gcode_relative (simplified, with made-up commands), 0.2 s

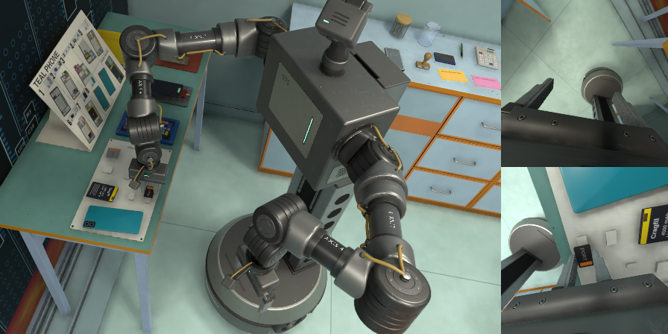R 490 -148 834, 0 0 -100, 84 -55 0, 29. L 408 336 1039, 0 0 -100, 0 -100 0, 110. Base. Camera 738 650 2011, -39 -50 -77, -88 46 15

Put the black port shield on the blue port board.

T1 G91 G1 X-15.7 Y-25.1 Z8.7 A0.0 B0.0 C0.0 S23.0
